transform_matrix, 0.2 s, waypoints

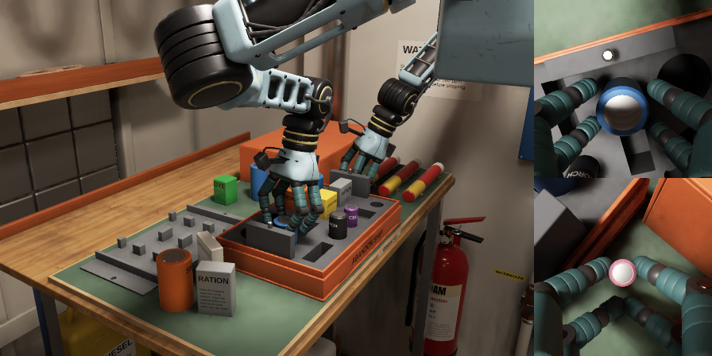R 375 -233 958, 34 28 -90, 65 -76 1, 13, tips 18 -15 130, 19 14 131, -19 6 128, -19 -6 128. L 344 90 997, 5 20 -98, 97 -26 0, 38, tips 18 27 130, 19 -27 131, -19 -27 131, -19 27 131. Base. Camera -77 761 1382, 53 -77 -36, -83 -56 -1
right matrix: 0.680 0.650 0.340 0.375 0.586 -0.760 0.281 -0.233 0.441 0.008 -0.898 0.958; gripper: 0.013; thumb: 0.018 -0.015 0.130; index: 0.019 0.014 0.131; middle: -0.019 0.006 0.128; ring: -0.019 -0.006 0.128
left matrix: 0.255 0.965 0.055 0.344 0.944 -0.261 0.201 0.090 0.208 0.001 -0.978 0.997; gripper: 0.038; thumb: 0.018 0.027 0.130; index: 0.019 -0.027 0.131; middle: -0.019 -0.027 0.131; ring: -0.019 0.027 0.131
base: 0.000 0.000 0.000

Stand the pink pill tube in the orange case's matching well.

right matrix: 0.681 0.650 0.338 0.375 0.586 -0.760 0.281 -0.233 0.439 0.007 -0.898 0.958; gripper: 0.014; thumb: 0.018 -0.017 0.130; index: 0.019 0.016 0.131; middle: -0.019 0.008 0.128; ring: -0.019 -0.008 0.128
left matrix: 0.323 0.945 0.052 0.343 0.932 -0.327 0.157 0.090 0.166 -0.002 -0.986 1.022; thumb: 0.019 0.027 0.130
